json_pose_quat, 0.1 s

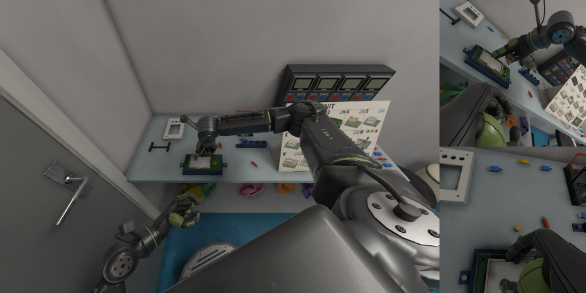R 503 -119 53, -5 48 -87, 61 -68 -41, 31, tips 15 24 125, 24 70 126, 6 70 125, -10 40 66, -21 39 60. L 258 -45 116, -27 -94 -19, -94 22 25, 10, tips 17 -29 106, 18 -65 108, 6 -43 74, -10 -40 66, -21 -39 60. Base. Head -25 49. Camera 92 -33 596, 59 -27 -76, -42 -91 0
{"right": {"position": [0.503, -0.119, 0.053], "rotation": [0.243, -0.914, -0.318, -0.058], "gripper": 0.031, "thumb": [0.015, 0.024, 0.125], "index": [0.024, 0.070, 0.126], "middle": [0.006, 0.070, 0.125], "ring": [-0.010, 0.040, 0.066], "little": [-0.021, 0.039, 0.060]}, "left": {"position": [0.258, -0.045, 0.116], "rotation": [0.553, 0.538, -0.552, 0.316], "gripper": 0.010, "thumb": [0.017, -0.029, 0.106], "index": [0.018, -0.065, 0.108], "middle": [0.006, -0.043, 0.074], "ring": [-0.010, -0.040, 0.066], "little": [-0.021, -0.039, 0.060]}, "base": [0.000, 0.000, 0.000], "head": [-0.436, 0.864]}

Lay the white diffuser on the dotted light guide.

{"right": {"position": [0.504, -0.119, 0.052], "rotation": [0.232, -0.921, -0.303, -0.080], "gripper": 0.033, "index": [0.024, 0.069, 0.126], "middle": [0.006, 0.072, 0.126], "little": [-0.021, 0.039, 0.059]}, "left": {"thumb": [0.017, -0.029, 0.107], "index": [0.017, -0.065, 0.108], "middle": [0.006, -0.044, 0.074], "little": [-0.022, -0.039, 0.060]}, "head": [-0.434, 0.863]}
